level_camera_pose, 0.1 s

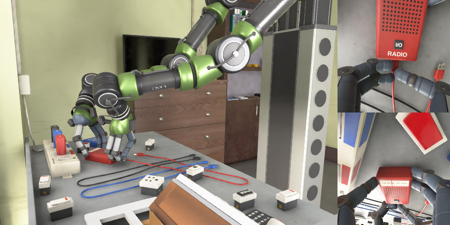R -246 256 837, 27 93 -25, 45 11 89, 54, tips 0 -34 144, 12 37 146, -12 36 146. L -144 269 784, -6 99 9, 45 -6 89, 0, tips 0 10 128, 12 -9 131, -12 -6 130. Base. Camera 1003, 0 16 99, 100 0 0
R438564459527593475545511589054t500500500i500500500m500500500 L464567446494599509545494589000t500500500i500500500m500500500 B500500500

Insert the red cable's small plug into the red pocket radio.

R440565458527593474545512589039t500542482i500464489m500466490 L462567447494599509545494589000t500476477i500523483m500521483
